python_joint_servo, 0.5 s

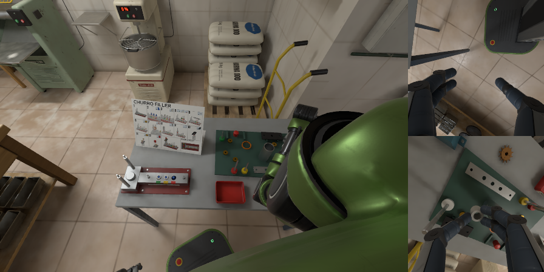R joints 59 14 100 -14 -84 -158, 317 -657 1004, -3 11 -99, -11 99 11, 14, tips 0 -16 145, 12 16 147, -12 15 146. L joints -5 -51 133 0 -106 1, 138 215 898, 27 -2 -96, -96 7 -27, 70, tips 0 44 145, 12 -43 147, -12 -43 147. Torso joints 740. Base. Head -28 54. Camera 95 -36 1736, 51 -27 -81, -47 -88 0
right.servo_j([1.027, 0.246, 1.751, -0.248, -1.461, -2.754])
right.gripper.move(0.014)
right.move_thumb(0.000, -0.016, 0.145)
right.move_index(0.012, 0.016, 0.147)
right.move_middle(-0.012, 0.015, 0.146)
left.servo_j([-0.085, -0.892, 2.321, 0.003, -1.850, 0.009])
left.gripper.move(0.070)
left.move_thumb(0.000, 0.044, 0.145)
left.move_index(0.012, -0.043, 0.147)
left.move_middle(-0.012, -0.043, 0.147)
torso.move(0.740)
base.move(0.000, 0.000, 0.000)
head.move(-0.487, 0.949)

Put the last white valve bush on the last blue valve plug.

right.servo_j([0.700, 0.090, 2.024, -0.381, -1.711, -2.581])
right.gripper.move(0.000)
right.move_thumb(0.000, -0.005, 0.141)
right.move_index(0.012, 0.006, 0.144)
right.move_middle(-0.012, 0.007, 0.143)
left.servo_j([-0.084, -0.892, 2.321, 0.003, -1.850, 0.008])
